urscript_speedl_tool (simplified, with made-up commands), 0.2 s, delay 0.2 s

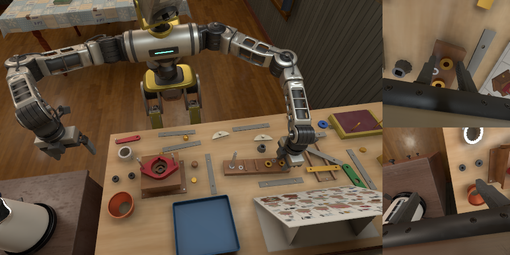R -422 605 327, 0 100 0, 99 0 15, 110. L 340 787 363, 0 100 0, 11 0 -99, 40. Base. Camera 827, -4 82 57, 100 4 0

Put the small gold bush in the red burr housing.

right: speedl(in_tool([0.000, 0.000, 0.000, 0.00, 0.00, 0.00]), a=5)
right: rq_move(0)
left: speedl(in_tool([0.000, 0.000, 0.000, 0.00, 0.00, 0.00]), a=5)
left: rq_move(254)
set_base([0.000, 0.000, 0.00])
